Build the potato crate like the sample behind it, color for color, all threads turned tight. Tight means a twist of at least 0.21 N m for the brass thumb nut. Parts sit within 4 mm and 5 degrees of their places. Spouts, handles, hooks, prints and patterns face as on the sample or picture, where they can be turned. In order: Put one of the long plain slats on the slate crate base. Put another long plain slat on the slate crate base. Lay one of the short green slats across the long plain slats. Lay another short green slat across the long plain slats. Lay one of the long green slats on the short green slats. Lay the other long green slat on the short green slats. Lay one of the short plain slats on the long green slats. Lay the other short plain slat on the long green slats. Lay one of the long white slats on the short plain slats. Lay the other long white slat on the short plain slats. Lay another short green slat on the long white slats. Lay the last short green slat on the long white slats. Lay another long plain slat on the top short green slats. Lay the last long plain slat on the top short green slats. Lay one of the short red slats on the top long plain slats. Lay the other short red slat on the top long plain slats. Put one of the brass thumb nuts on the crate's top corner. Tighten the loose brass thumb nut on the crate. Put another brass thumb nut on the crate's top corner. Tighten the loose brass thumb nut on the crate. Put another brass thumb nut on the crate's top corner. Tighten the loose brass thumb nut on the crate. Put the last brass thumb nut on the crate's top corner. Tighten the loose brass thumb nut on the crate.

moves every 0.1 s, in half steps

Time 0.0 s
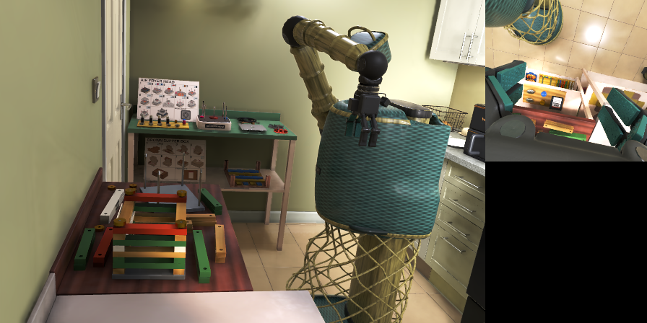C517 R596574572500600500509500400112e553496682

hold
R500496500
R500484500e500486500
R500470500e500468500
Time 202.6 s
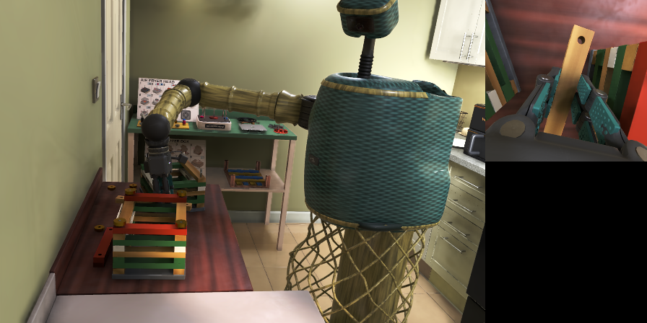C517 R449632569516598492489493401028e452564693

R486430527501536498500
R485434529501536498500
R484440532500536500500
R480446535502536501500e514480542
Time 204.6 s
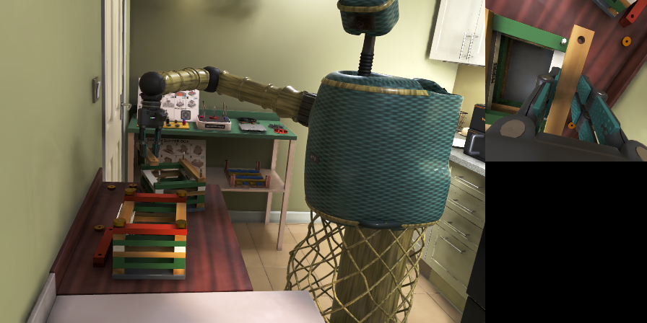C517 R428607609502598482409494460028e470554732

hold
hold
R512504502
R521510506501500498500
R522516508501500496500
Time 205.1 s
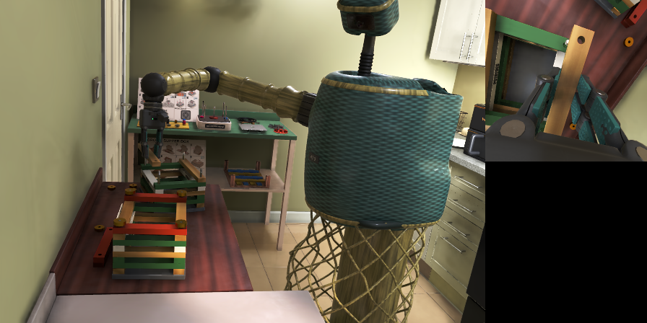C517 R430608610502598482409495460028e471554733

R517520506
R508522501501500498500
R503522499
R502518501
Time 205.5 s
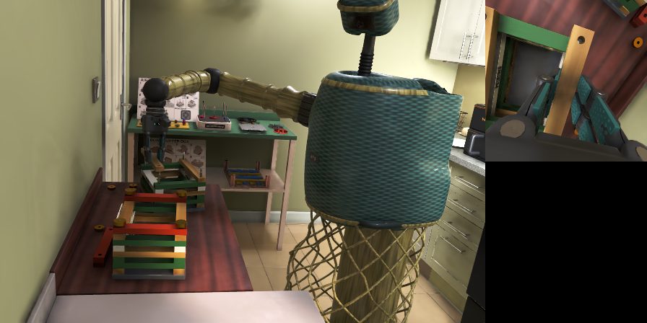C517 R432613611504598483408497460028e471556734

R502512501
hold
R501500498
hold
hold
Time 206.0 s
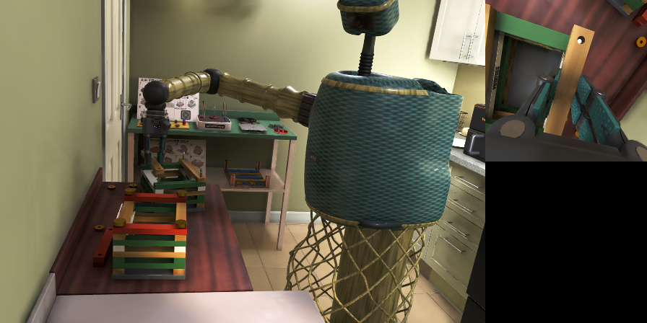C517 R433615611504598483408497460028e471556734

R503502499502500505500
R505506498503500510500
R505514498502500507500
R503524499
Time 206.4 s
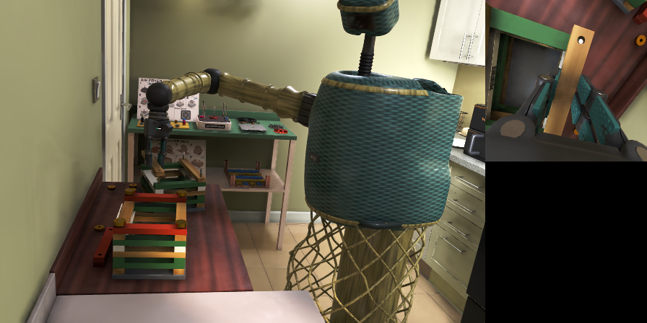C517 R433616611499599484409493460028e472556734

R501530498501500498500
R498528499500500496500
R498522499498500495500
R500516500e500514500
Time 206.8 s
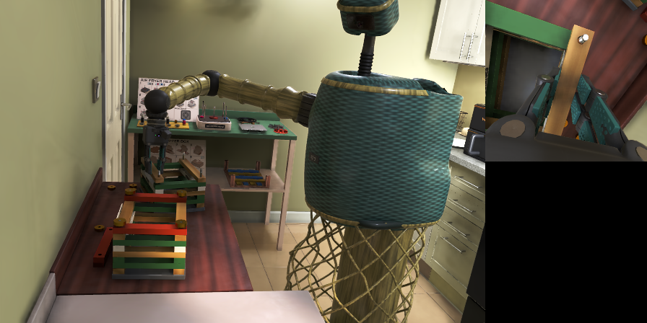C517 R433623611502599483409495460028e471558734

R500512500499500497500e500512500
R500508500e499506497
R500502500501500498500e498504499
Re498504499
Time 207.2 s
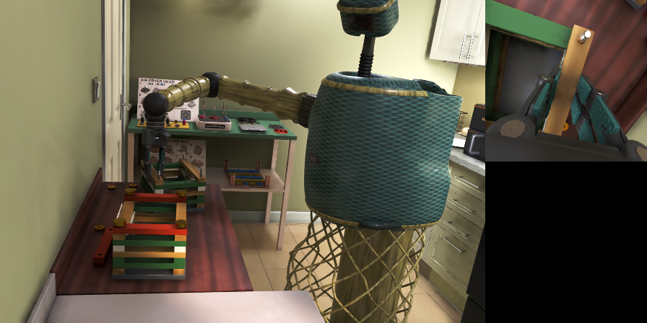C517 R433624611504598483408496460028e471560734

R501500498
hold
R501500498500500500511
hold
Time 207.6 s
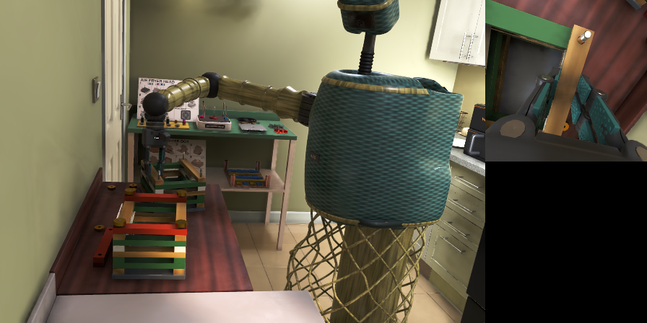C517 R433625611504598483408497460028e471560734

hold
hold
R500496500
R500486500
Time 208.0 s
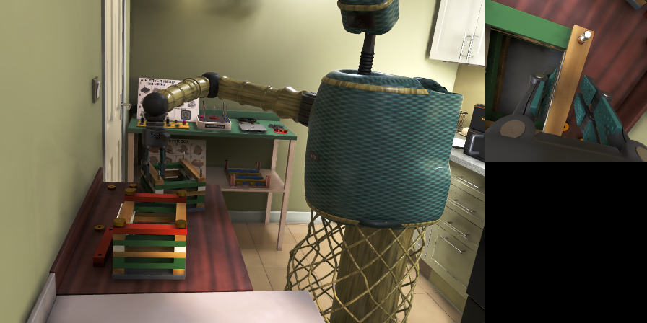C517 R433624611504598483408497460039e471560734

R501472498
R501452492
R500438478500502500500
R492442452501506498500
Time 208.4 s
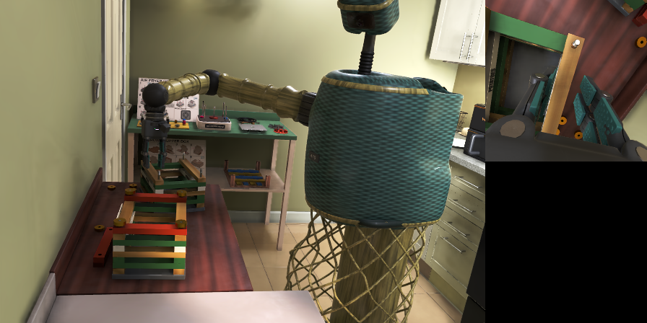C517 R432615609504598483408496461039e470556732

R486454424501508496500
R480474405501510496500
R480490399501510496500
R482498399501510496500e458496405
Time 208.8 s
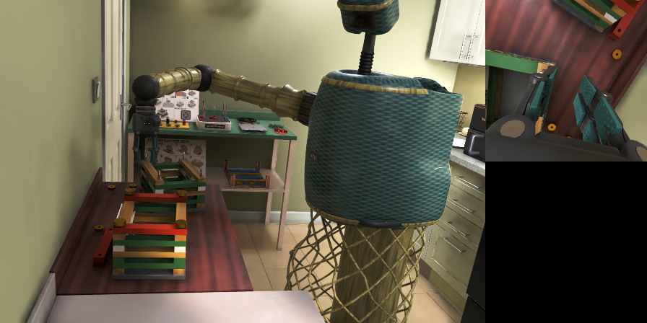C517 R428608590506598483406500467039e461551714

R482500399501510498500e463500405
R480502399501510498500
R479498396501512498500
R481500397501512498500
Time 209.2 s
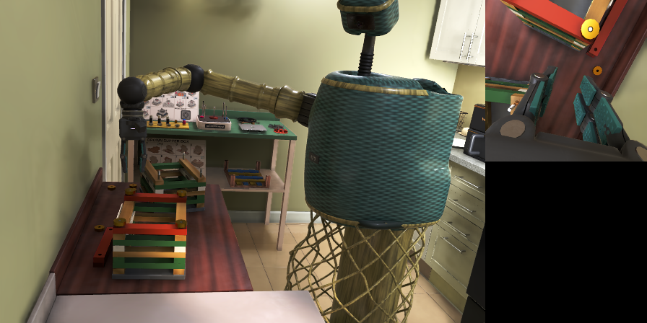C517 R423608568507598484403503475039e453550693

R480500399499510497500
R481500401499510497500
R480500401501510498500e488506400
R480502399501512498500
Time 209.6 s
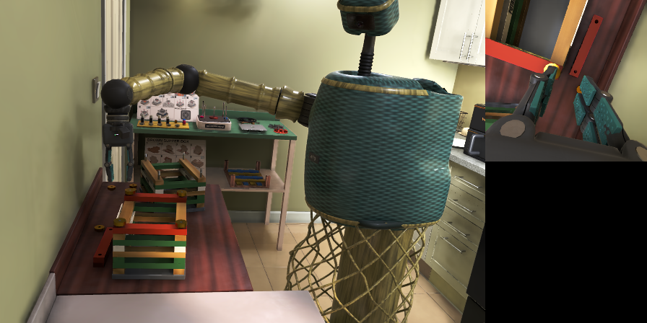C517 R418608546509598484402506482039e449550670

R480508399499512497500
R483524408499510497500
R486544424500508500500
R488554451500506500500
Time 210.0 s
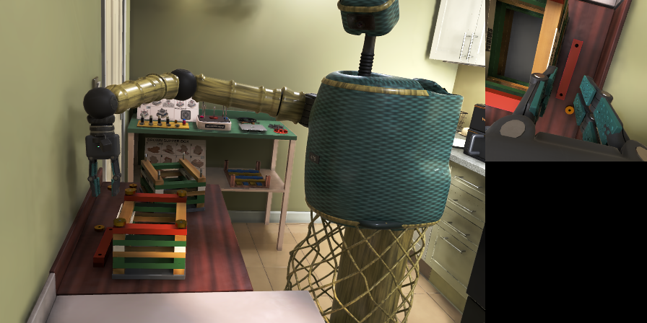C517 R414613526510598484401508490039e448553649

R494556476
R498544495
R497530501
R500520500
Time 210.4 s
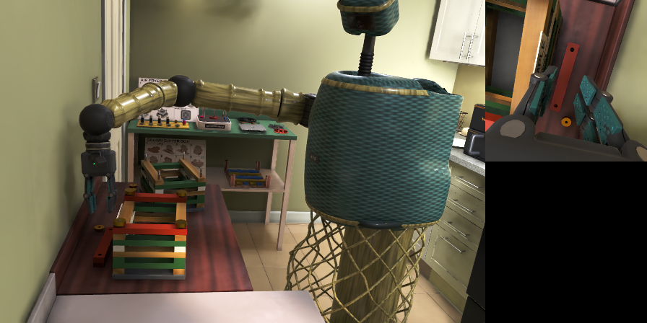C517 R413623523510598484401508491039e448558645

R501512498
R500506500
hold
hold
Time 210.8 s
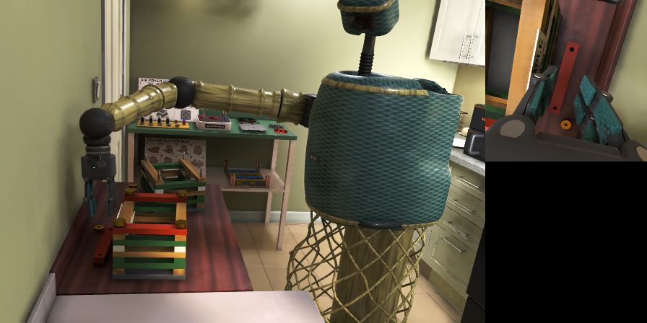C517 R413625523510598484401508491039e448559645

hold
R503512499
R504528500
R504552500
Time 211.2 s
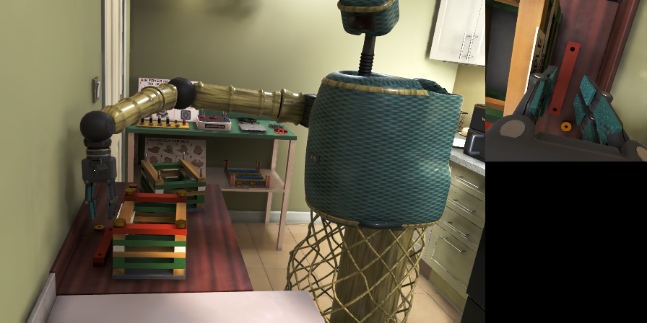C517 R414628523510598484401508491039e448560645

R506568500
R506572500
R506564500
R506548500
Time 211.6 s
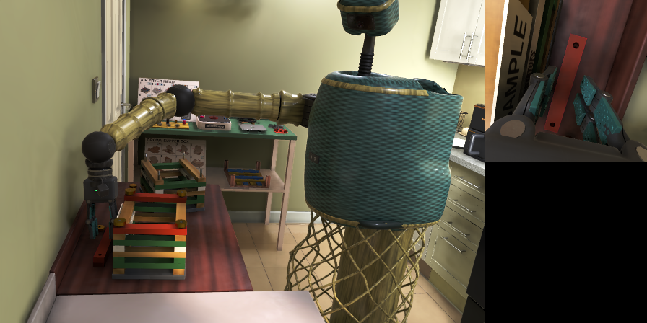C517 R415643523510598484401508491039e448567644

R504532501
R502520501
R502512501
R501506498
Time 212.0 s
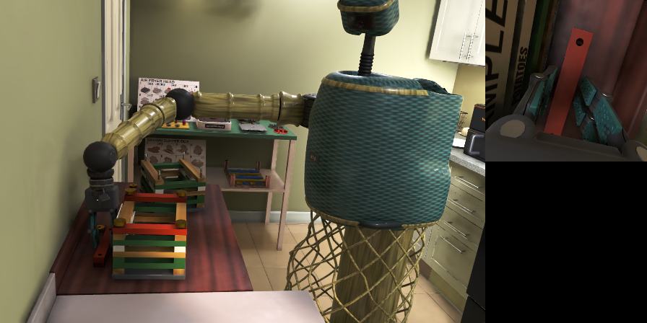C517 R415648523510598484401508491039e448570644

hold
R502500501500500500461
hold
R500498500
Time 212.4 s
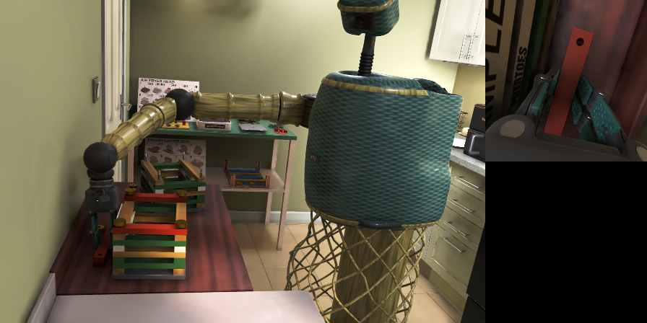C517 R415648523510598484401508491028e448570644

hold
hold
hold
R500486500
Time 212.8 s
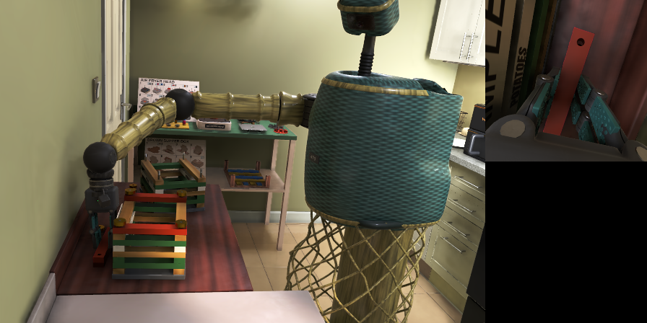C517 R415648523510598484401508491028e448570644

R500468500e497492507
R502446501
R502428501
R500408500
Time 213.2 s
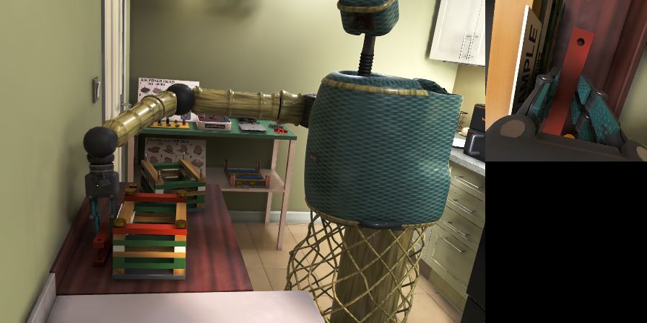C517 R415635523509598483401508491028e448565646

R500396500
R503392503500502500500
R507394511500506500500
R520408533500514500500
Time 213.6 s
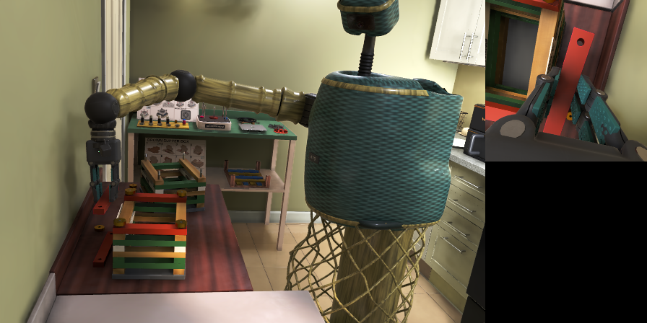C517 R416612525508598483400508495028e448553648

R532428552500524500500
R538456570500532500500
R542482576501536498500e503482589
R542498576501538498500e505492589
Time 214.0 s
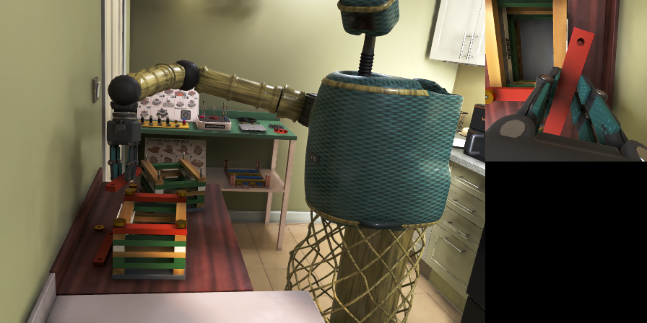C517 R424604538504598481401507516028e449545665

R543504574501538498500
R544504576501536498500
R544504576501536498500
R542504576503538499500
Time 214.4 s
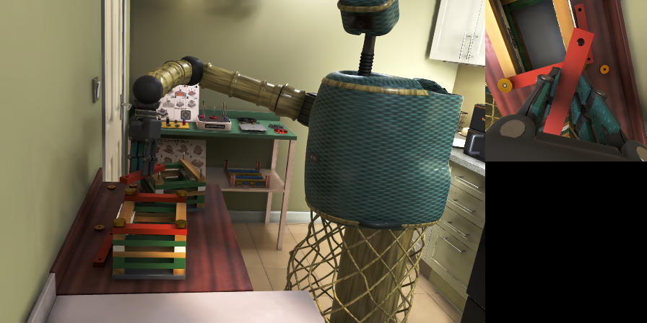C517 R435604556498598481411507546028e452542684

R542504576503538499500
R544504576502536501500
R544504576500536500500e522500572
R544504576501538498500
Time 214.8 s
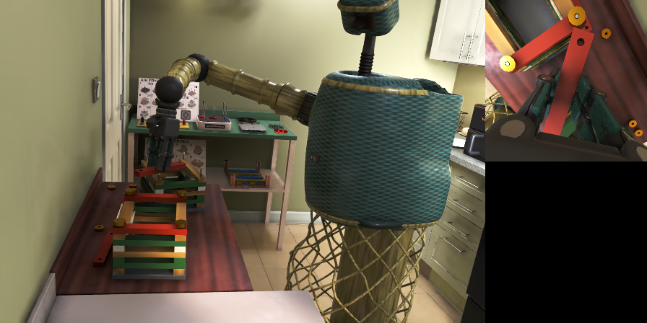C517 R445605573492598482428507569028e457540701

R543504574501536498500
R542504571503534499500
R541504569503534499500
R534502558502528501500
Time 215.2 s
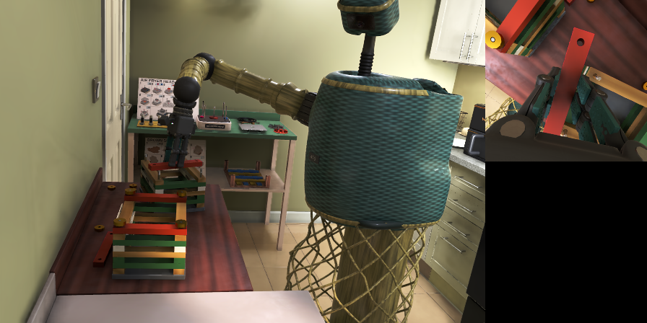C517 R454606588488598485448507585028e463539715

R526502546502522501500
R519502530501516498500
R512500519501510498500e508506518
R507500511502506501500e503508510
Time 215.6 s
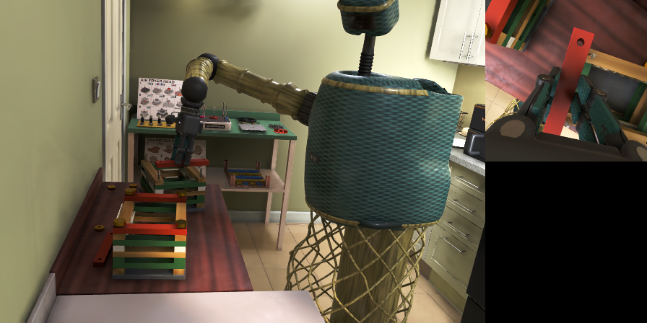C517 R457606595487598487458506590028e467540722

R504500506502504501500
R503500503
hold
hold
hold
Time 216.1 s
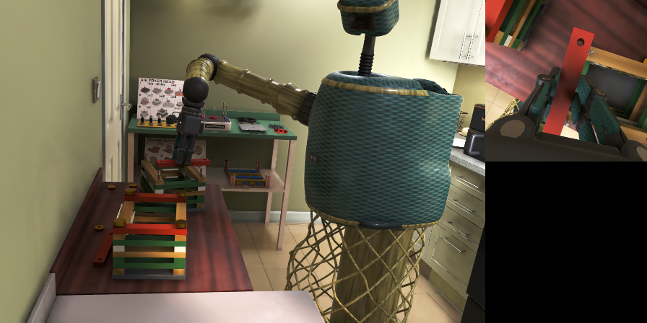C517 R458606595486598488459506591028e467540722

R494504511
R489508524
R489514530
R490520526
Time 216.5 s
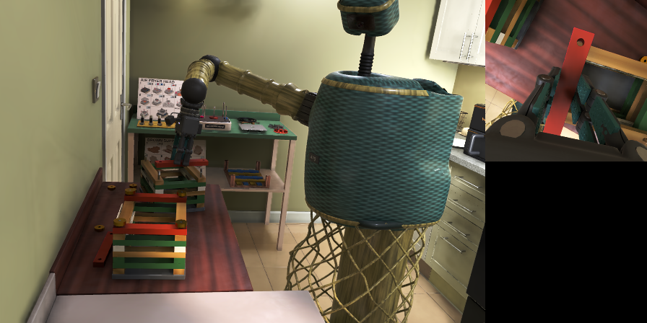C517 R456608600486598487459506591028e469542727

R493522514
R499522504
R500520500
R501516498
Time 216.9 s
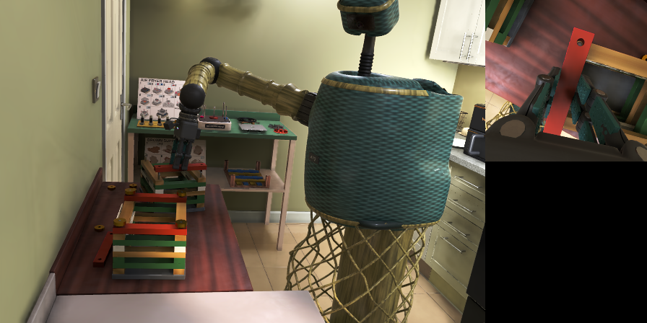C517 R455613602486598488459506591028e470544728

hold
hold
hold
R499502502498500495500
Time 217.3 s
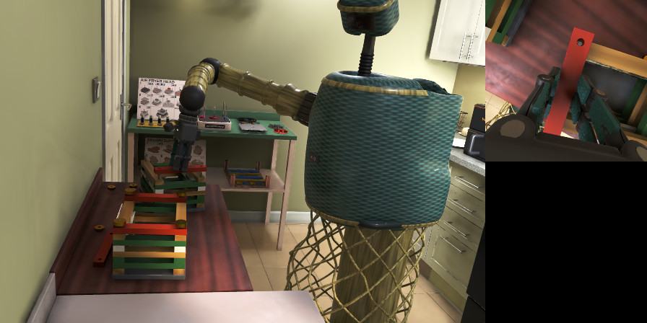C517 R455614602486598488459506591028e470545728

R495506502495500490500
R497516503
R500524500
R501522498502500505500
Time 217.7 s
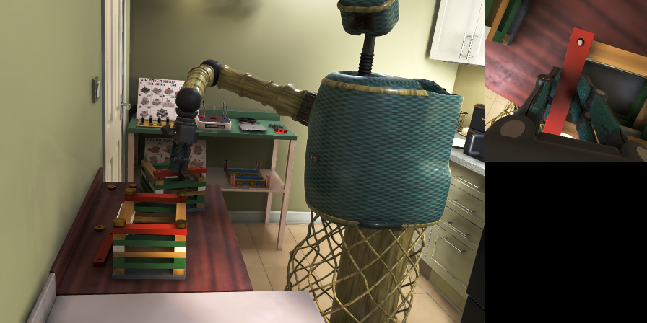C517 R455618602491599485459510591028e470547729

R503514499504500508500
R503508499502500505500
R503506499501500503500
R503502499
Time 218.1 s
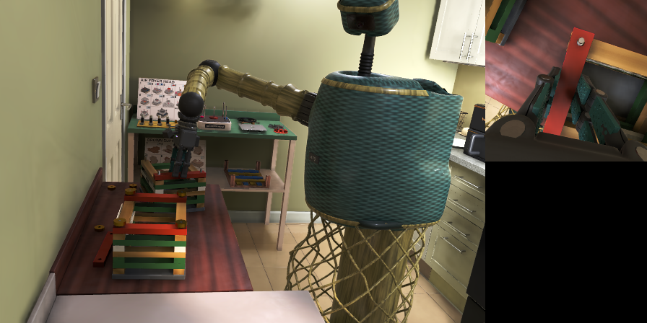C517 R455620602487598487459507591028e469547728

hold
hold
hold
R501500498502500501511
hold
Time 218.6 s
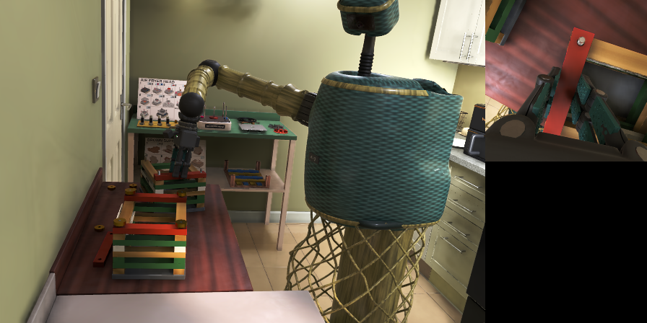C517 R455620602487598487459506591029e469547728

R501500498500500500500
hold
R500492500
R500480500
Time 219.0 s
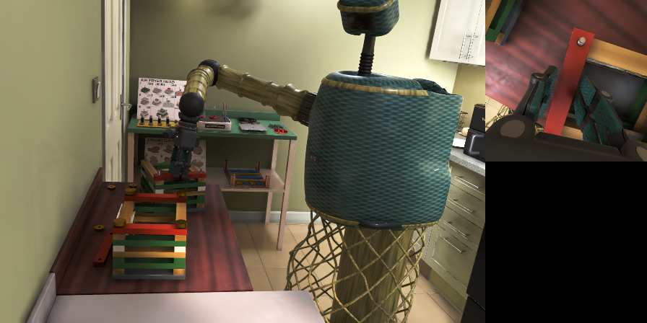C517 R455620602487598487459506591039e469546728

R498466493500496500500e501492498
R492452480500492500500e495486490
R482456461500484500500
R471474440500474500500
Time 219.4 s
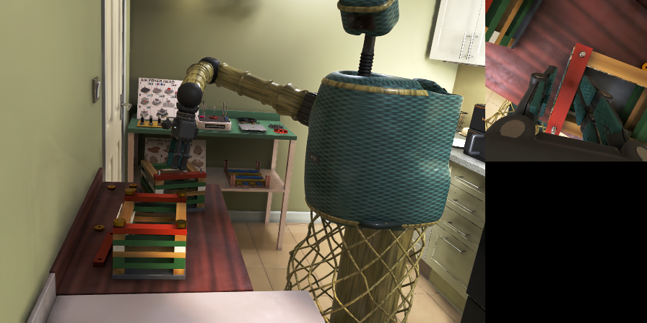C517 R453611598488598486453506588039e468543725

R464490425500468500500
R460496419500466500500
R460496419500464500500e466502430
R459496421497464501500
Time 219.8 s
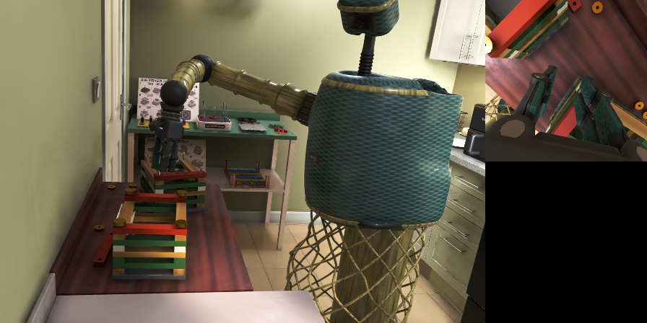C517 R444609581492598484432506573039e460542709

R460498419497464501500
R460498419497464501500
R462498420500466500500
R461498421500466500500
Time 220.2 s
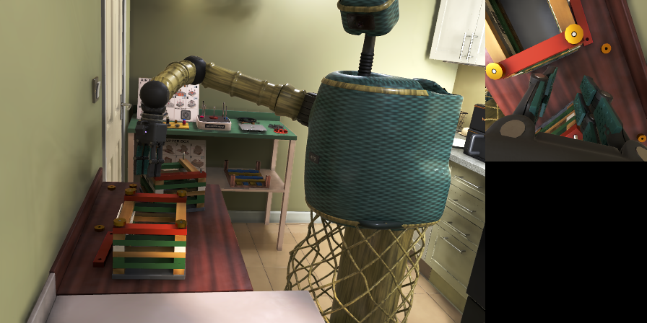C517 R435609563498598482415507552039e454542692

R460496419497464501500e480518422
R460498419497464501500
R459498421499464502500
R459498421499464502500
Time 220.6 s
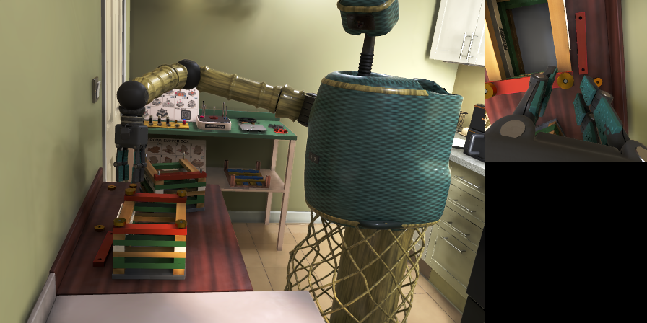C517 R427608548502598481405508530039e450545674

R460502419500464500500
R460512419500466500500
R463532427499468502500
R469554439497474501500
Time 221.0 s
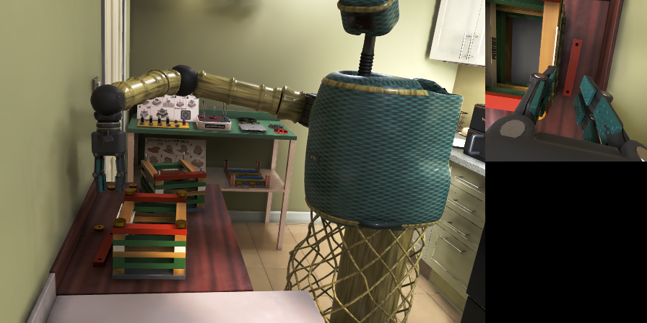C517 R416611529508598483400508500039e448550653

R479566460497482501500
R488566481499490502500
R496554494
R500536500
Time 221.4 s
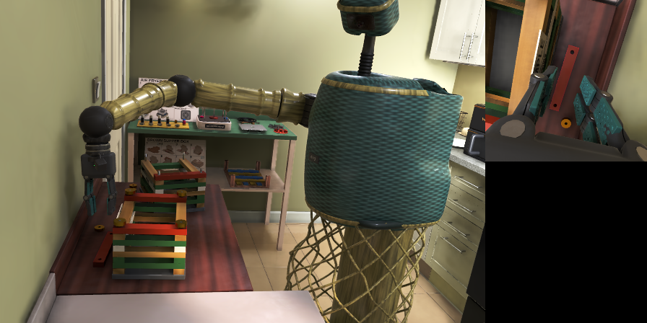C517 R413625523510598484401509491039e448558645

R502524501
R500516500
R500508500
R500502500
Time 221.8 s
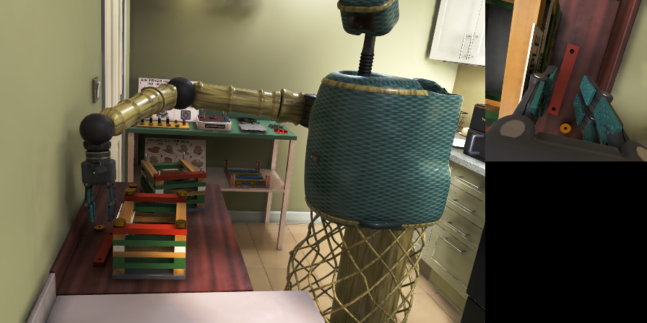C517 R413629523510598483401508491039e448560645

hold
hold
R502514501
R503530503500502500500
R505552504e499532508
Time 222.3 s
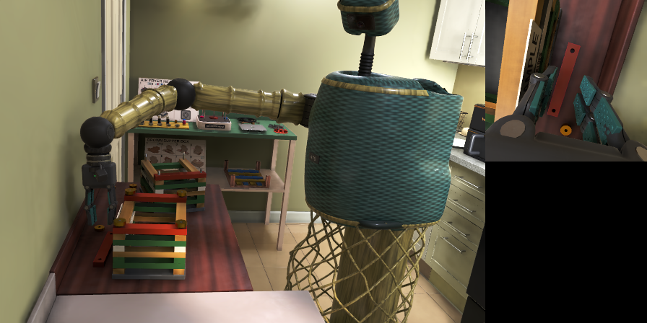C517 R414632523509598483401508491039e448561645

R505568504500502500500
R506572502500502500500
R506562502
R506550502
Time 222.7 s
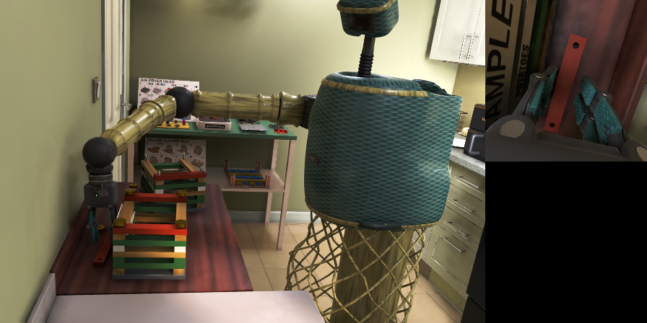C517 R415647524509598483401508493039e448569645

R504532501
R503520499
R503512499
hold
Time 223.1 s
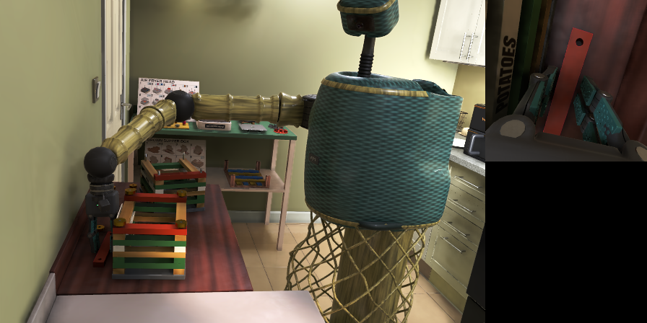C517 R415652524509598483401508493039e448572645

hold
R500500500500500500461
hold
hold
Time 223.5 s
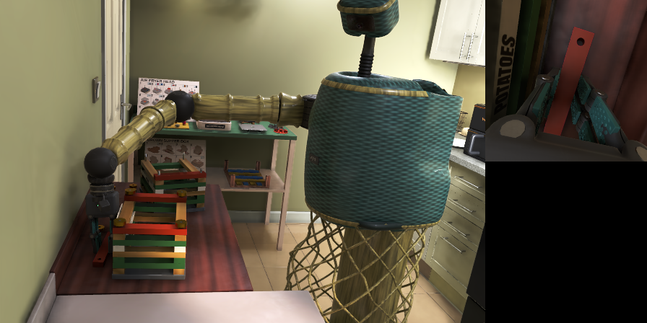C517 R415652524509598483401508493028e448572645

hold
hold
hold
R500486500
R500468500
